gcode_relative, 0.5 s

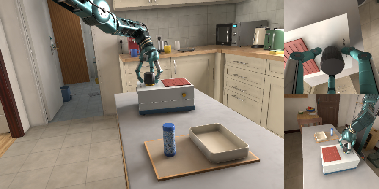R 628 57 955, 0 7 -100, -7 100 7, 63, tips 0 -40 153, 35 20 153, -35 20 153. Base. Camera -52 -644 1178, 63 72 -29, 73 -68 -8

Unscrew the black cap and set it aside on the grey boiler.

G91 G1 X0.0 Y0.0 Z0.0 A0.0 B0.0 C0.0 S38.0
M100 (thumb) 0.0 11.4 -2.5
M100 (index) -13.0 -8.0 -4.0
M100 (middle) 13.3 -8.1 -4.0
